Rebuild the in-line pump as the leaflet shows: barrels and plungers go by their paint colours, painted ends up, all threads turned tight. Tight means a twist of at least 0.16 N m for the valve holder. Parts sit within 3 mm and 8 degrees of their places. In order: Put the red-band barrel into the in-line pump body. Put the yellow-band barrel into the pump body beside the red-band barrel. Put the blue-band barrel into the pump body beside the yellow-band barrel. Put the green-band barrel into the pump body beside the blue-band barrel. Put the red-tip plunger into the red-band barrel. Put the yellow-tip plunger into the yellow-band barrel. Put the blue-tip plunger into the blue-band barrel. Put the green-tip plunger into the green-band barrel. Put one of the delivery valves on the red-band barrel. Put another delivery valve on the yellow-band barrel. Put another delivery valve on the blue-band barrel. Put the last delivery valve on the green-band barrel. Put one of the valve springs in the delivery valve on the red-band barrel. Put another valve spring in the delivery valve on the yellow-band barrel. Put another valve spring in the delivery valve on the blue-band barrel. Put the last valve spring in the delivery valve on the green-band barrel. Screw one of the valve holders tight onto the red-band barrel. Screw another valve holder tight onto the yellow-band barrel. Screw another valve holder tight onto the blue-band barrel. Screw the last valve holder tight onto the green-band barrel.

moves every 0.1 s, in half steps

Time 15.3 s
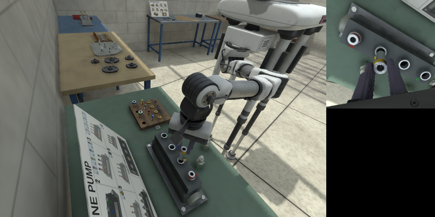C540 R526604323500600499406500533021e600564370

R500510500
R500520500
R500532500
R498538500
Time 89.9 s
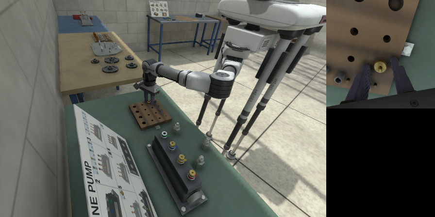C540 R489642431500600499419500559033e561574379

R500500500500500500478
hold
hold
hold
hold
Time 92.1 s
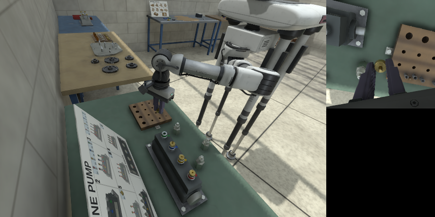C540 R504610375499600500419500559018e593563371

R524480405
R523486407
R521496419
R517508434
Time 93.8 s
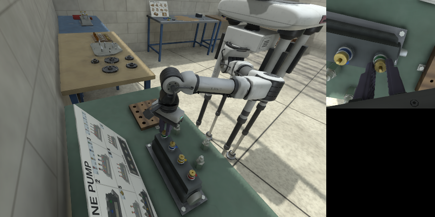C540 R511615350499600499419500559018e598567369

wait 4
R500500500500500500511
hold
hold
hold
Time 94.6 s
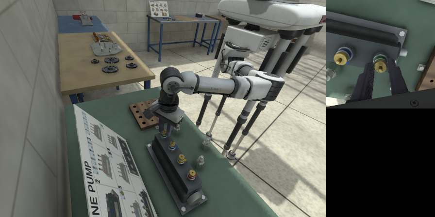C540 R511615350499600499419500559029e598567369

hold
hold
R500494500
R500482500
R500470510500498500500
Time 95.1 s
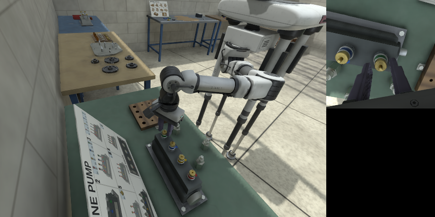C540 R511614350499600499419500559029e598566370

R500468527500494500500
R498478553500488500500
R498496582500478500500
R498516600500472500500
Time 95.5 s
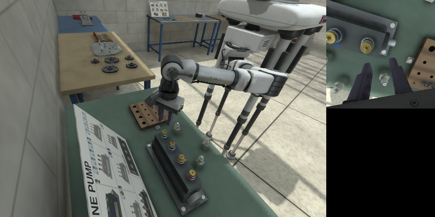C540 R511609361499600499414500551029e599563370

R499528604500470500500
R499536604502470500500
R497542604502470500500
R497546602502470500500
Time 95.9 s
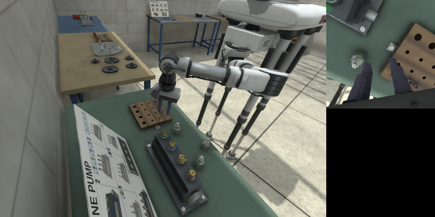C540 R510616384499600499405500530029e599563370

R498550598500470500500
R499556594500470500500
R499562586502472500500
R499564567502478500500
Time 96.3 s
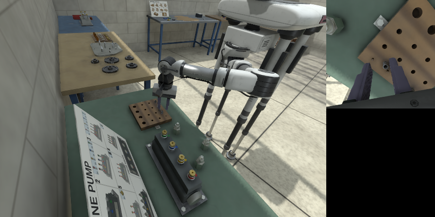C540 R509629404499600499400500509029e592565370

R499562539502486500500
R500552518
R499536506500498500500
R500520500
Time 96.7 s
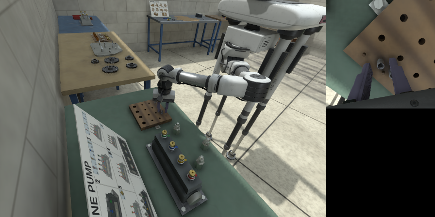C540 R509639410500600499400500502029e588570370

hold
hold
hold
hold
R498500500500500500471
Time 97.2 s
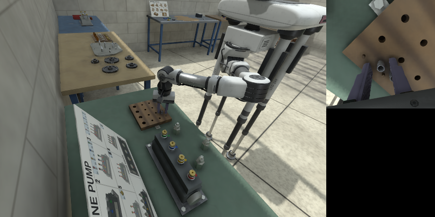C540 R509641409499600499400500502029e589570370

hold
hold
hold
hold
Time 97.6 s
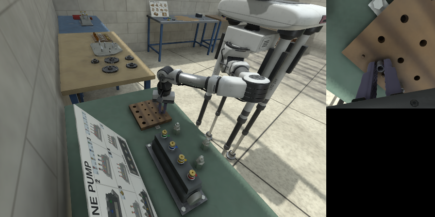C540 R509641409499600499400500502012e588570370

hold
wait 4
R498492500
R498480500
R503466488
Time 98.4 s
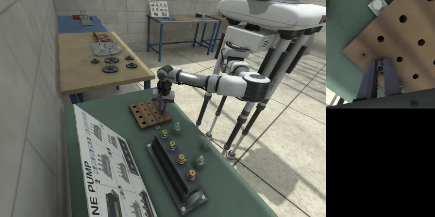C540 R509640409499600499400500502011e588569370

R509454469
R513448443
R518448422
R521450408
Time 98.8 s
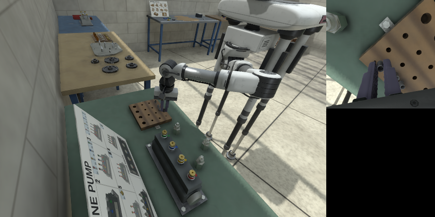C540 R512628398499600499400499502011e597565370

R522452403
R523456401
R523460401
R523464399
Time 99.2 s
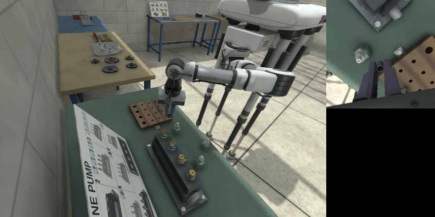C540 R517618377499600500400499502011e606562370

R523464399
R523466399
R523468399
R524470397
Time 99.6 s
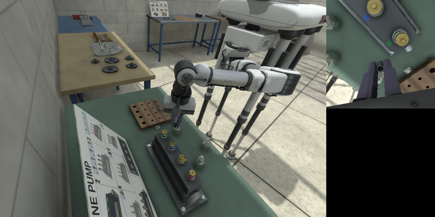C540 R521611358499600500400499502011e610561371

R524470395
R524474395
R524476397
R522480396
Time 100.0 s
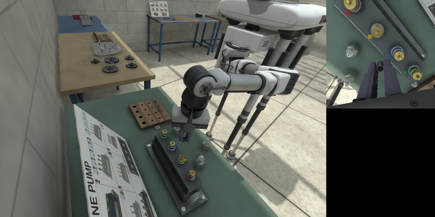C540 R528604332499600500400499502011e608561371

R521486398
R519496408
R515506425
R510516449
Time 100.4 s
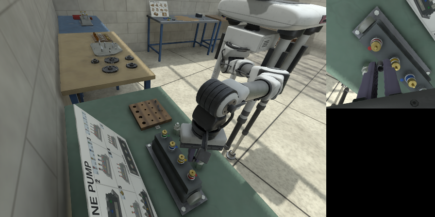C540 R533602312499600500400499502011e599562370

R503520476
R499516494
R500508500
hold
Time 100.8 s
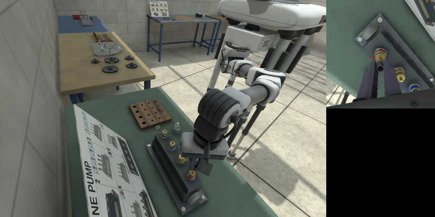C540 R533605309499600499400499502011e598563370

hold
hold
R498508502
R498516502
R500520500
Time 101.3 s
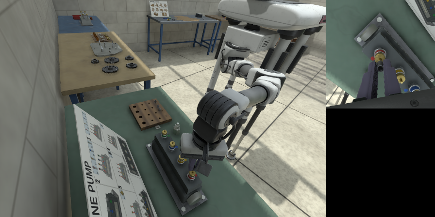C540 R533607309499600499400499502011e598564370

R500520498
R500516500
R500512500
hold
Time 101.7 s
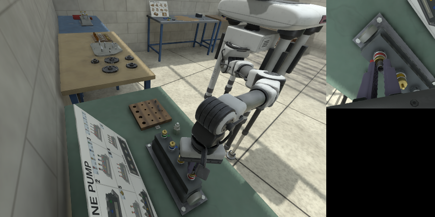C540 R533611309499600499400499502011e599566370

hold
R500502500500500500514
hold
hold
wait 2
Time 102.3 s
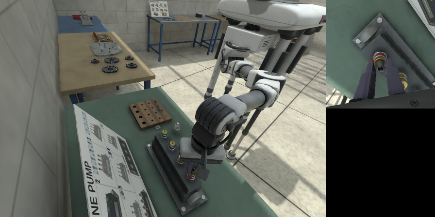C540 R533611309499600499400499502018e599566369

hold
R500496500
R500488500
R499478504
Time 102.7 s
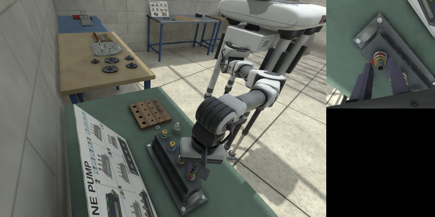C540 R533610309499600499400499502025e599566370

R495472523
R489472549
R483482576
R476494595
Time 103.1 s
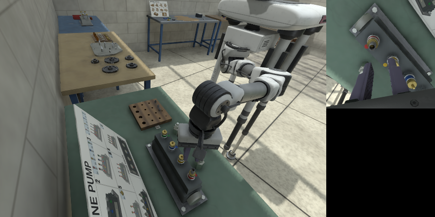C540 R531605319499600499400499502025e603562370

R474504603
R474508607
R473512609
R472516606
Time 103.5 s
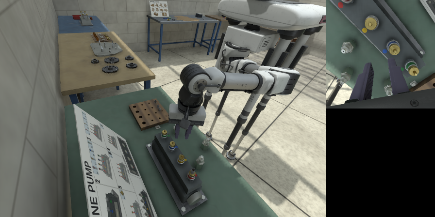C540 R525607342499600498400499502025e609561371

R472520606
R474520607
R474522605
R474524603
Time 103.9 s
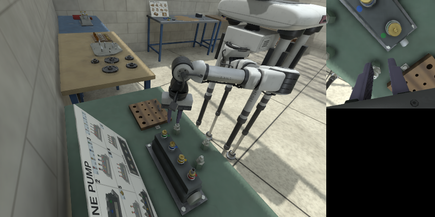C540 R519611365499600498400499502025e608561371

R474528603
R474530603
R472532602
R473534600
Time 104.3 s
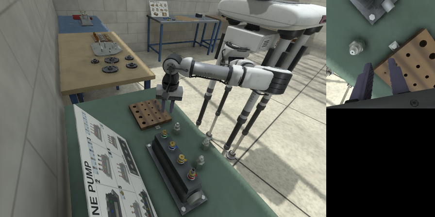C540 R513618387500600499400500502025e601561371

R475538599
R476544597
R478552589
R480556578
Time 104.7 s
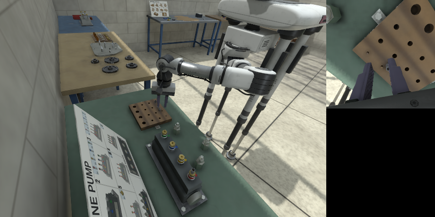C540 R507628408500600499400500502025e588563371

R488558553
R494556527
R498542510
R500526502
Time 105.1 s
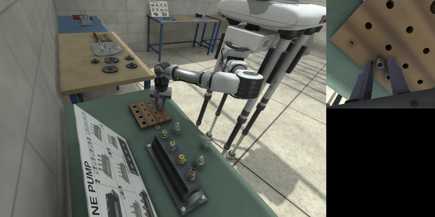C540 R505639415500600499400500502025e582568372

R500512500
hold
R500500498
hold
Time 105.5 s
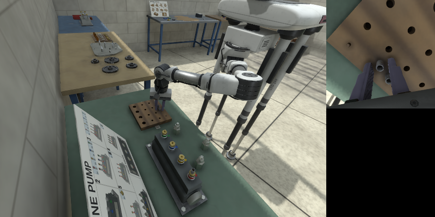C540 R505641415499600499400499502025e582569371

hold
R500500500
R500500500500500500475
hold
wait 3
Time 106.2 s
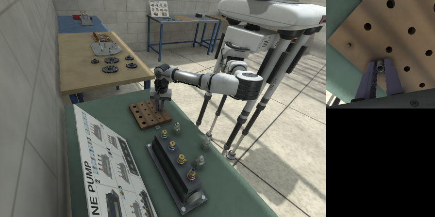C540 R505641415499600499400499502011e582569371

hold
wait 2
R500494500
R500482500
R502468490
